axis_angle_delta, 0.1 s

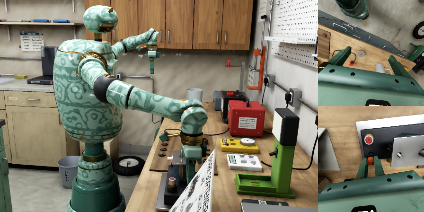R 414 -644 96, 0 0 -100, 0 100 0, 19. L 309 341 310, 0 0 -100, 0 100 0, 110. Base. Camera 276 -1489 542, 4 97 -24, 100 -4 1

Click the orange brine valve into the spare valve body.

right position: -0.1 0.0 -0.6; rotation: -0.42 -0.73 -0.53 0.1; gripper: 1.0
left position: 0.0 0.0 0.0
base: 0.0 0.0 0.0
